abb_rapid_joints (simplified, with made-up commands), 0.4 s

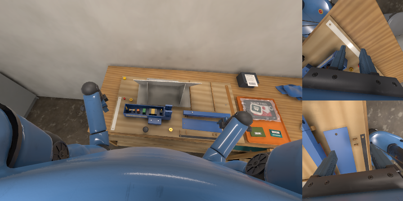R joints 38 -4 104 0 -100 -127, 340 -421 899, 0 0 -100, -100 3 0, 83. L joints 20 0 110 0 -110 -71, 407 335 957, 0 0 -100, 77 63 0, 36. Torso joints 805. Base. Camera 94 5 1712, 46 4 -89, 9 -100 0
T_ROB_R: MoveAbsJ [38.4,-4.0,103.9,0.0,-99.8,-126.8], v10, fine, tool0;
T_ROB_R: g_MoveTo 83.4;
T_ROB_L: MoveAbsJ [20.0,0.0,110.0,-0.1,-110.0,-70.8], v10, fine, tool0;
T_ROB_L: g_MoveTo 36.2;
Set_torso [805.3];
Set_base [0.0,0.0,0.0];

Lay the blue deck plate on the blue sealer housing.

T_ROB_R: MoveAbsJ [38.4,1.2,97.4,0.0,-98.6,-126.8], v100, fine, tool0;
T_ROB_L: MoveAbsJ [19.9,0.1,109.9,-0.1,-110.0,-70.7], v10, fine, tool0;
Set_base [0.1,0.2,0.0];
